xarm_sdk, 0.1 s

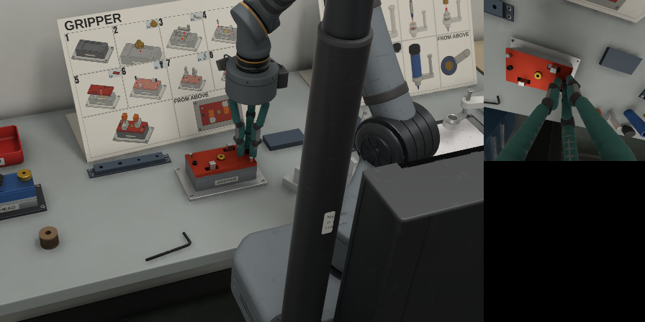R 490 18 65, -1 0 -100, 86 -50 -1, 14. Base. Camera -575 488 951, 72 -31 -62, -36 -93 5
arm.set_servo_cartesian([490.2, 17.7, 64.8, -179.6, 0.3, 59.7])
arm.set_gripper_position(96)
base.move(0.0, 0.0, 0.0)

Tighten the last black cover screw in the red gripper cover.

arm.set_servo_cartesian([490.2, 17.7, 74.8, -179.6, 0.3, 72.2])
